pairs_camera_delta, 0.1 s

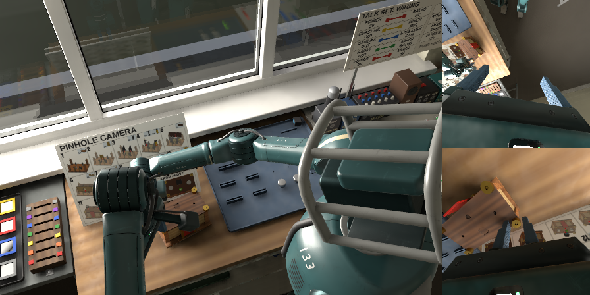R -221 198 1296, 2 63 77, -99 13 -8, 27. L -129 189 701, 2 63 77, -28 74 -60, 110. Base. Camera 1226, -2 -63 -77

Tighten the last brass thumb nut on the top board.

R: position x=+0 y=+0 z=+0 rotation rx=+0.1 ry=-0.1 rz=+0.1 | L: position x=+0 y=+0 z=+0 | base forward=+0 left=+0 turn_left=+0.0
